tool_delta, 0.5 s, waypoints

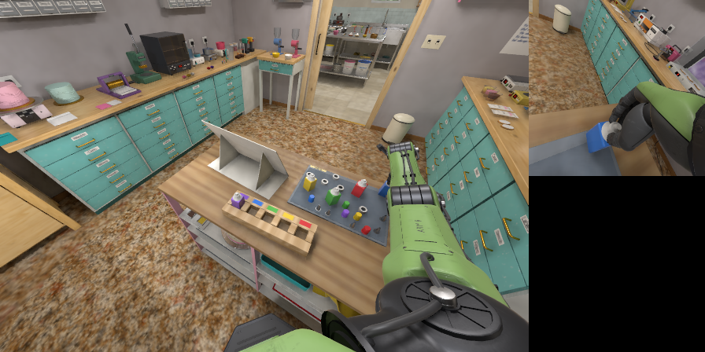R 574 581 530, 0 100 0, 97 0 25, 16, tips 14 29 124, 24 58 125, 6 60 125, -10 43 56. Base. Head -17 46. Camera 682, 0 72 70, 100 0 0

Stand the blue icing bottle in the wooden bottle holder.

R502472422500500517485t502517495i499492497m500491496r500500500 B500500500
